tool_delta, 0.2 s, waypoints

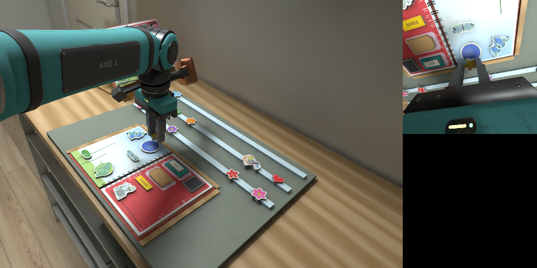R -80 424 571, 1 100 0, -68 0 73, 28. Camera 492, 5 59 81, 100 -9 0

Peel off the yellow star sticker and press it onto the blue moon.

R516509507500500501473
